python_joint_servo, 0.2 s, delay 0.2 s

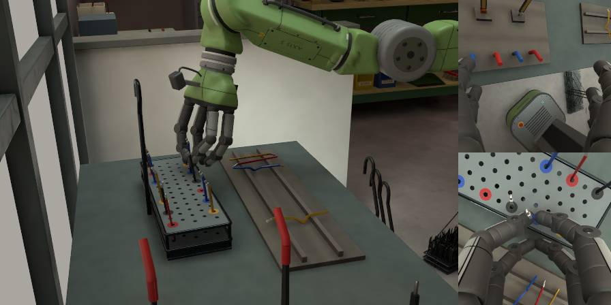R joints 40 11 63 37 52 -119 94, 547 -524 68, 32 0 -95, -1 -100 0, 0, tips 18 -7 147, 18 8 147, -18 7 147, -18 -7 147. L joints -2 37 3 91 152 157 -167, 601 38 140, 11 -58 -81, -59 -69 41, 126, tips 18 74 147, 18 -74 147, -18 -74 147, -18 74 147. Torso joints 660. Base. Camera 1067 92 394, -65 -67 -37, -71 70 -3
right.servo_j([0.703, 0.197, 1.095, 0.652, 0.910, -2.070, 1.632])
right.gripper.move(0.000)
right.move_thumb(0.018, -0.007, 0.147)
right.move_index(0.018, 0.008, 0.147)
right.move_middle(-0.018, 0.007, 0.147)
right.move_ring(-0.018, -0.007, 0.147)
left.servo_j([-0.029, 0.654, 0.051, 1.595, 2.651, 2.739, -2.922])
left.gripper.move(0.126)
left.move_thumb(0.018, 0.074, 0.147)
left.move_index(0.018, -0.074, 0.147)
left.move_middle(-0.018, -0.074, 0.147)
left.move_ring(-0.018, 0.074, 0.147)
torso.move(0.660)
base.move(0.000, 0.000, 0.000)

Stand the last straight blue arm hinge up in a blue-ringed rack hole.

right.servo_j([0.700, 0.203, 1.082, 0.662, 0.912, -2.087, 1.649])
right.gripper.move(0.006)
right.move_thumb(0.018, -0.010, 0.147)
right.move_index(0.018, 0.012, 0.147)
right.move_middle(-0.018, 0.011, 0.147)
right.move_ring(-0.018, -0.010, 0.147)
left.servo_j([-0.029, 0.656, 0.057, 1.594, 2.639, 2.755, -2.932])
torso.move(0.658)
